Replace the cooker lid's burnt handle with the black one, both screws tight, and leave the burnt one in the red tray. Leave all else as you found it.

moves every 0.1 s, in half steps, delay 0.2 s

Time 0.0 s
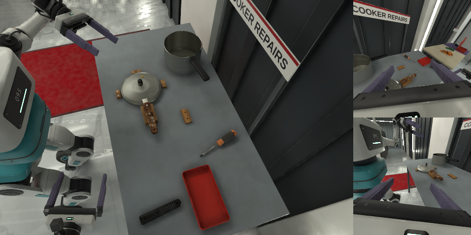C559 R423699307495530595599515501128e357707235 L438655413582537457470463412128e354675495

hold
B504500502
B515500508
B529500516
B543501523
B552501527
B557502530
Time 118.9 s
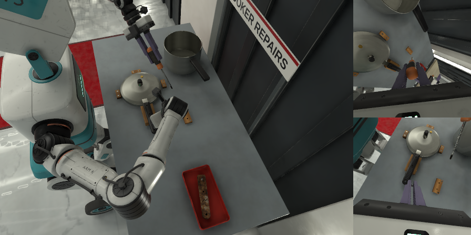C559 R484716372478591536584500554008e473641277 L481687427548569446577438489029e384638502

R470524538
R486514520501500501500
hold
hold
hold
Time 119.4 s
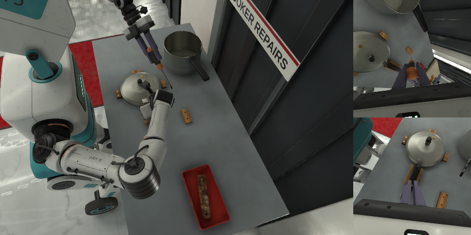C559 R475723383477591535584500554008e479641288 L481687427548569446577438489029e384638502

hold
R500500500
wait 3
R490504516e503488520
R483508531499502499500e507486535
R482508532e508492534
R486506525e507498524
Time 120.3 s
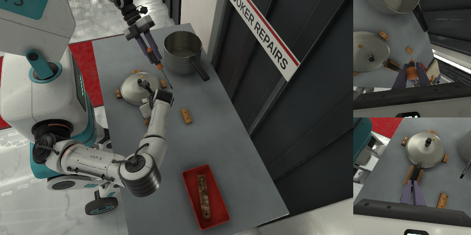C559 R473723386477591536584500554008e479640289 L481687427548569446577438489029e384638502

R493506513e504500516
R499508504e501502504
R500510500e501504501
R500510500e503506503
R500508500e501502501
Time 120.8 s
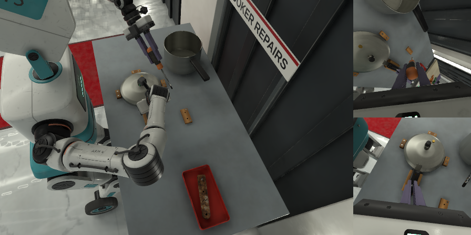C559 R471725390478591535585500553008e480639296 L481687427548569446577438489029e384638502

R500506500
hold
hold
hold
R500506500
R500510500
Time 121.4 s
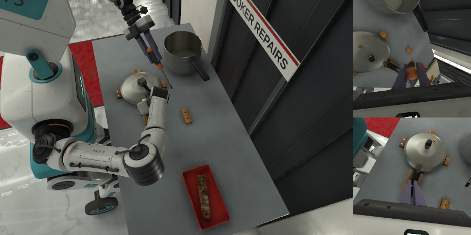C559 R471727390478591535585500553008e481640296 L481687427548569446577438489029e384638502

R501510499
R500506500500500500522
R500502500
hold
hold
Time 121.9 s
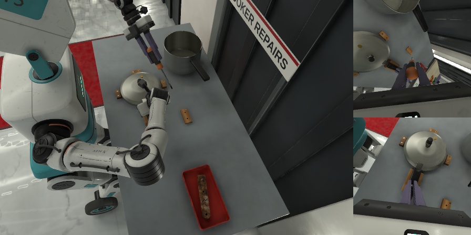C559 R471729390478591535585500553008e481641296 L481687427548569446577438489029e384638502

hold
hold
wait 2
R500492500
R501482499
R504474493
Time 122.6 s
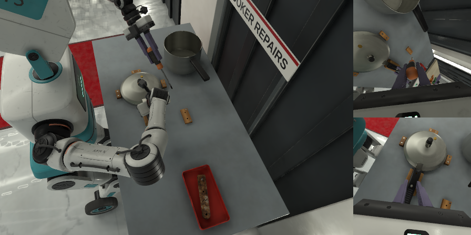C559 R471729390478591535585500553030e481641296 L481687427548569446577438489029e384638502

R511470483500500500503
R531472458
R555476431500500500506
R568482412e473514425
R575488405500500500503e472516432
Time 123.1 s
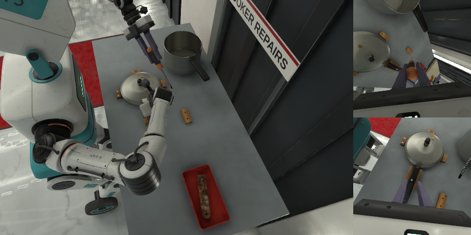C559 R476722383478591536585500553036e479640290 L481687427548569446577438489029e384638502

R579496404e475522443
R582506404497500500503e482528456
R582512404e485526465
R579512404e487520473
R575510400e489514480
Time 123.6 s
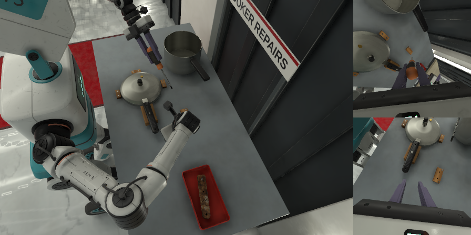C559 R498720357478591536585500553042e472646272 L481687427548569446577438489029e384638502

R574508398500500500503
R574508398
R569508400
R560508412
R547512431
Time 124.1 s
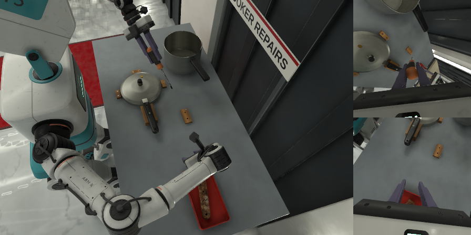C559 R518722329477590537585500553045e469651267 L481687427548569446577438489029e384639502

R531520458
R517524480e507500510
R507520493e507500507
R503512500
R500510500
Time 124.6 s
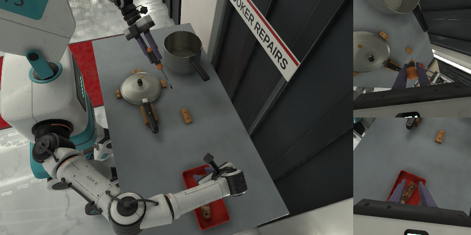C559 R527727316477590536585500553045e471654269 L481687427548569446577438489029e384638502

hold
hold
hold
R504516499500498500495
R507532499
R506536500
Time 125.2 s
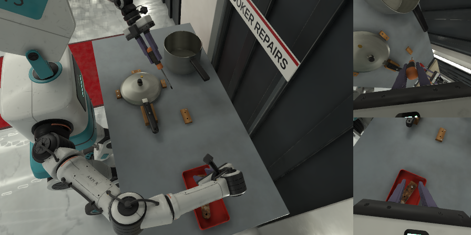C559 R527728316478591536585500553045e472655269 L481687427548569446577438489029e384638502

R501528501
R500518500499500499495
R500512500
R500506500500500500495
R501502499
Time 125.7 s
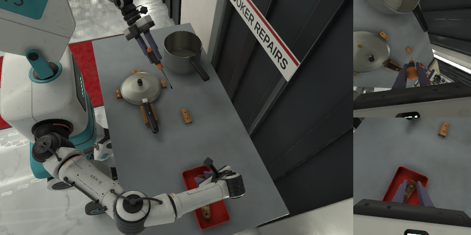C559 R528736316477591535584500554034e473658270 L481687427548569446577438489029e384638502

R501502499500502500495
R500502500
R500502500500500500500
R500502500500500500495
hold
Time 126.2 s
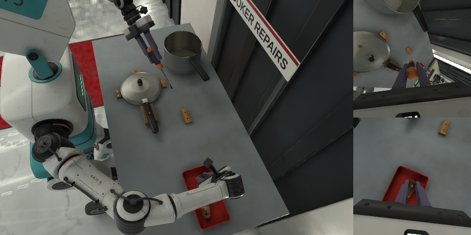C559 R528737316478591535585500553024e473658270 L481687427548569446577438489029e384638502

R500502500500500500495
hold
R500502500500500500496
hold
R500502500500500500497
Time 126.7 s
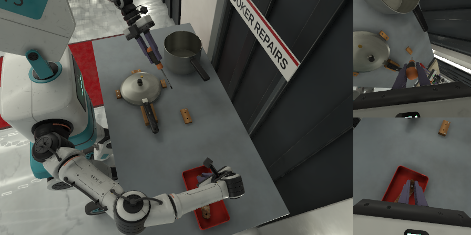C559 R528737316478591535585500553014e473658270 L481687427548569446577438489029e384638502

hold
hold
hold
R500496500500500500497
R500492500
R500484500
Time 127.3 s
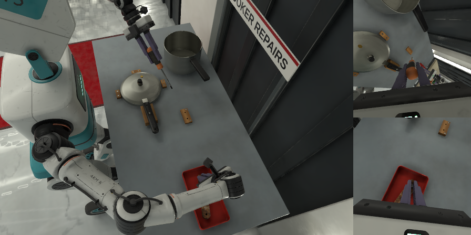C559 R528737316478591535585500553008e473658270 L481687427548569446577438489029e384638502

R500480500
R499478501
R499478501
R500476500
R499476501
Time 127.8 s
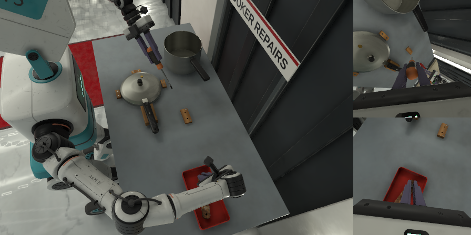C559 R528733316478591535585500553008e473657270 L481687427548569446577438489029e384638502

R493476510
R484474524
R466472551e493480493
R449470579e490476493
R436470595e492474497
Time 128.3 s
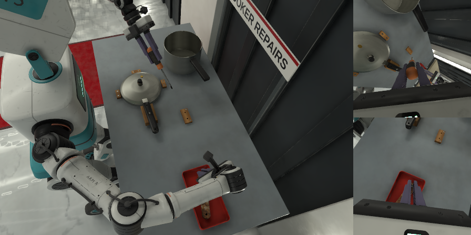C559 R526726318478591535585500553008e471654269 L481687427548569446577438489029e384638502

R433472600500500503500
R432472602
R431472603
R429470602e510472527
R428472600e513466535
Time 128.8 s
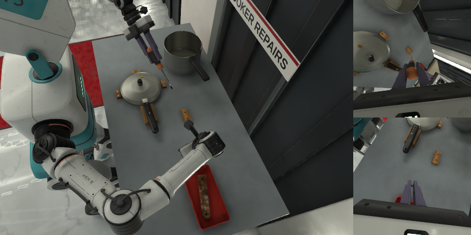C559 R510718343477591535585501553008e470648269 L481687427548569446577438489029e384638502

R428476600
R426484599
R425506597
R426526596e523482565
R433540586
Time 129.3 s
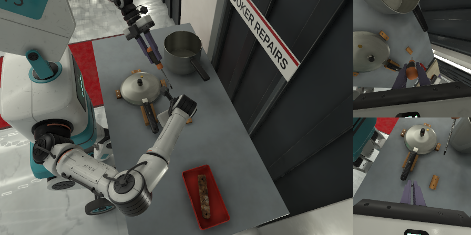C559 R490711371477591535585501553008e474640280 L481687427548569446577438489029e384638502

R445544575
R457540556
R472528540501500499500
R486514520
R496504507
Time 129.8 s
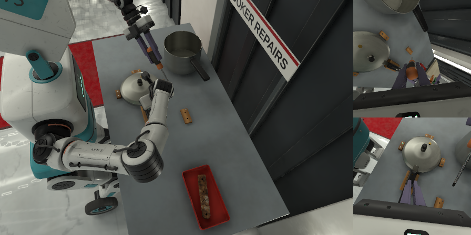C559 R473721393477591535584501554008e480637298 L481687427548569446577438489029e384638502

hold
hold
R501500499
hold
hold
hold
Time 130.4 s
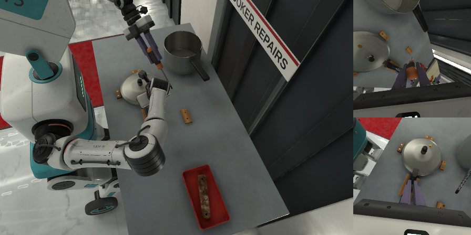C559 R471723396477591535584500554008e481637301 L481687427548569446577438489029e384639502

hold
R490504516
R482508530
R482508530
R486506523503500500500
R491506511
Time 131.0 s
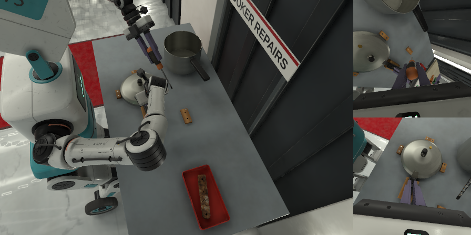C559 R469724400477591535584500554008e482637304 L481687427548569446577438489029e384639502

R496508504
R499508501
R500508500
R501508499
R500508500e500496506
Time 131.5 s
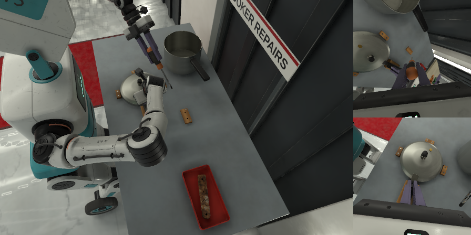C559 R467726402477590536584500554008e482638307 L481687427548569446577438489029e384639502

hold
hold
R501500499
hold
R500500500
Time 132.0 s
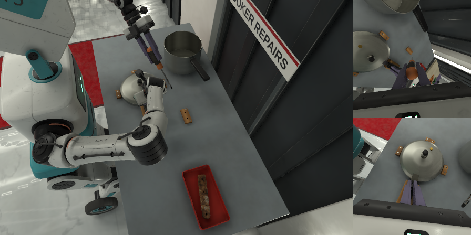C559 R467727402477590536584500554008e482638308 L481687427548569446577438489029e384638502

hold
R500502500
R500506500
R500510500
R500508500
R500504500500500500522
hold
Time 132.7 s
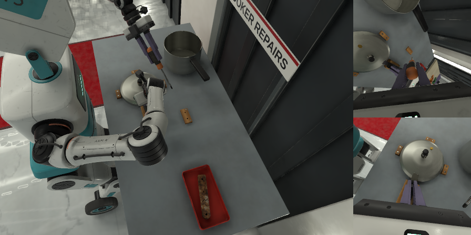C559 R467728402477590536584500554008e483638308 L481687427548569446577438489029e384638502

hold
hold
hold
hold
hold
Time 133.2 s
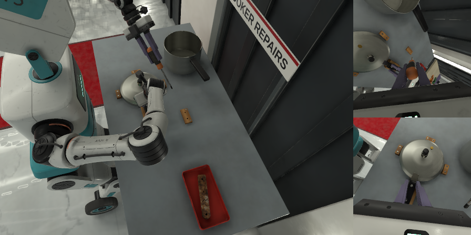C559 R467729402477590536584500554030e483639308 L481687427548569446577438489029e384638502

hold
R500492500
R500482500500500500503 L501502499501498501500
R501474499 L510508493510492507500
R504468493503498503510 L520514489521482513500
R518472476510496510500 L527518487530474518500e564418442
R533478462520492517507 L527518484534468523500e577418424
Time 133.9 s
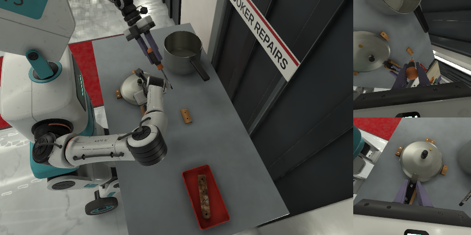C559 R467726402477590536584500554030e482637307 L482688427548572449579440490029e386635500

R541482451525490520500 L523514472530464527500
R544484445527490521507 L514510458521462530500
R547480439527490521500 L502504439514462534500
R551478435525490520500 L492498426508464537500
R551480435523490517500e485538459 L482490422507468538500
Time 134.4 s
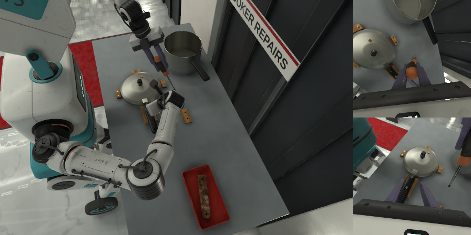C559 R476719391462578549580502560054e481651287 L488692420538591485593462502029e406614478

R548484438520490514500e489526475 L476486428507474538500
R538488451517492511500e493522484 L479484442506482531500
R528492463513494507500e497516494 L485488459504488524500
R513496482 L492492477501494513500
R504498496
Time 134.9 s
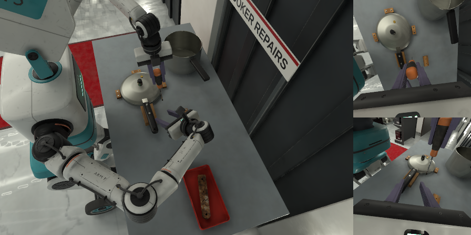C559 R489714374446559560575500566054e478662277 L483689401506600499596494527029e424609451

hold
hold
hold
hold
hold
hold
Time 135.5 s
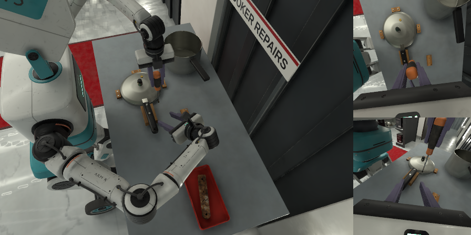C559 R491713372445557561574500567054e477663276 L482688398501600500596499529029e426610447

hold
L480502483500498500500
L460506463
L453510456501498501500
L459512462500496503500
L475518474
L486520489
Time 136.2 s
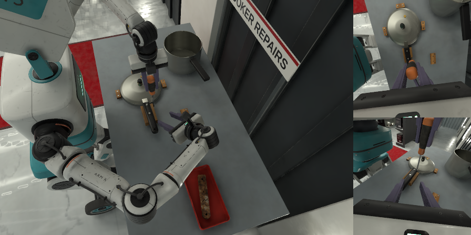C559 R491713372445557561574500568054e478663276 L476690392500600501595499531029e424608445

L494516494
L499512499
L500512500
L501514501
hold
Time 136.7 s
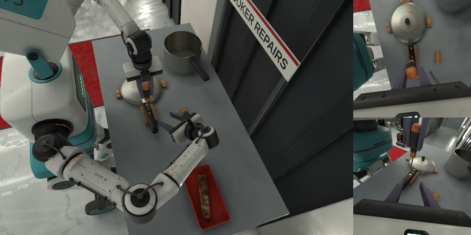C559 R491713372445557561574500568054e478663276 L472694388499600500595500532029e424608443

L499506501
hold
hold
L500506500500548500500
L500506500500596500500
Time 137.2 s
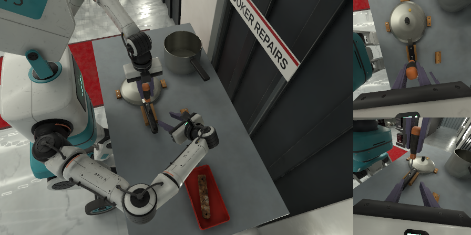C559 R491713372445558561574500567054e478663276 L472695388500600500595500532029e425608443

L501506501499614501500
L501504501499614501500
L500504500500614500500
L500504500500614500500
L501504501499616501500e518532518
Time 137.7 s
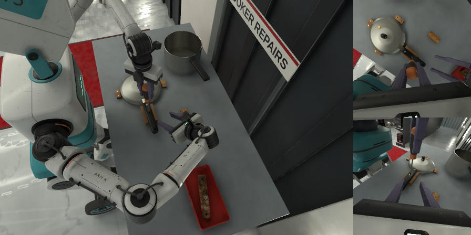C559 R491713372445558561574500567054e477663276 L472696388500600500585500447029e430615449

L501504501499616501500
L501504501500614500500
L501504501500614500500
L501504501499614501500
L501504501499614501500
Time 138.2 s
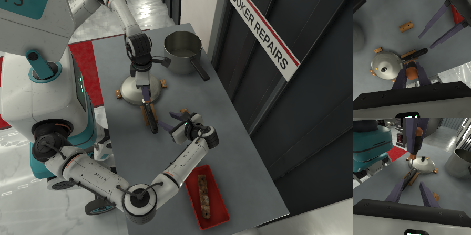C559 R491713372445558561574500567054e477663276 L472696388500600501493501400029e435623453

L500504500499614501500
L501504499499616499500e511526506
L501504499497616500500
L501504499499614501500
L501504499499614501500
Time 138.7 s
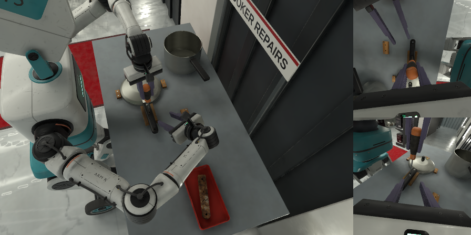C559 R491713372445558561574500567054e477663276 L472696388500600501409500459029e439632455

L499504499499614501500
L499504499497614500500e508524506
L499506499499616501500
L500506500499616501500
L499502499499608501500
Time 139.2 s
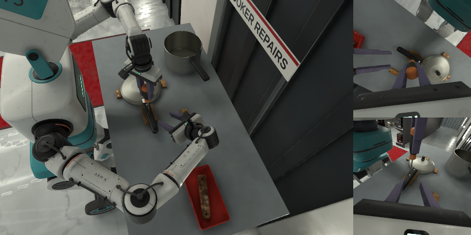C559 R491713372445558561574500567054e477663276 L472696388500600501421500561029e442639456

L500492500499566501500
L499482499499516501500
L500484500499454501500
L501494501500406500500e492476500
L501498501500386500500
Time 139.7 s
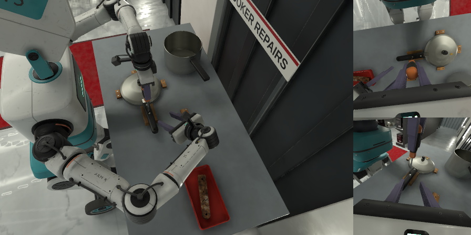C559 R491713372445557561574500567054e477663276 L472694388500600500465500594029e443642456

L500498500500382500500
L500500500500382500500
L500500500500382500500e487468496
L500500500500384500500
L500498500501384499500
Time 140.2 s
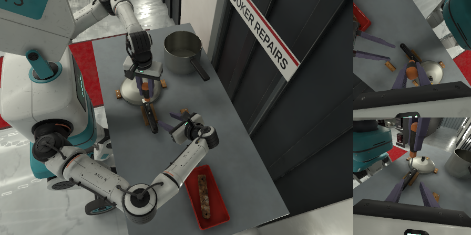C559 R491713372445557561574500567054e477663276 L472693388499600500401499513029e441636456

L500498500500382500500
L500500500500382500500
L501500501500382500500
L500498500500382500500e482464490
L500498500500382500500
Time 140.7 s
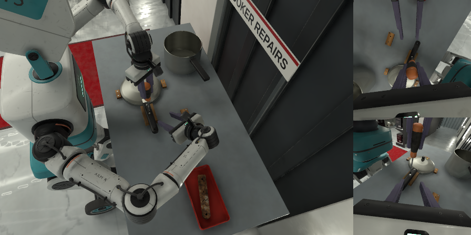C559 R491713372445557561574500568054e477663276 L472693388500600500436500423029e437628455

L500500500501382499500
L500500500501382499500
L499498501500382500500
L499498501500382500500e476464479
L500500500501382501500
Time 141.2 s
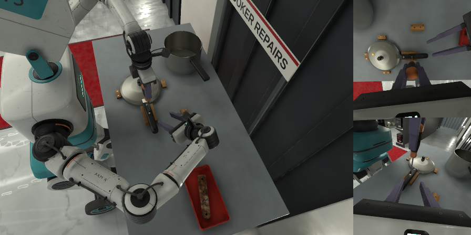C559 R491713372445557561574500567054e478663276 L472693388500600500552500414029e432619452

L499502499500384500500
L500504500500386500500
L500504500500402500500
L500500500500426500500
L500500500500460500500
